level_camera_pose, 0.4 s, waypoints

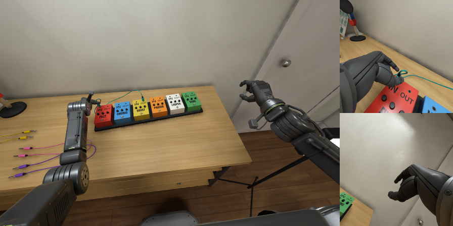R 279 333 404, -16 61 78, -13 -79 60, 15, tips 13 20 104, 13 59 105, 5 36 62, -8 34 55, -18 33 50. L -421 538 549, 29 70 65, 91 0 -41, 9, tips 13 -24 105, 13 -55 105, 5 -36 58, -8 -34 51, -18 -34 46. Base. Head -6 49. Camera 658, 0 76 65, 100 0 0
R570583351484561578487421560015t500500500i500500500m500500500r500500500l500500500 L395634387529570565591500459009t500500500i500500500m500500500r500500500l500500500 B500500500 E500500

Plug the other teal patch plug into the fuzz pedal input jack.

L395635387529571565591500459005t500494500i500505500m500500505r500500505l501502504 E499500
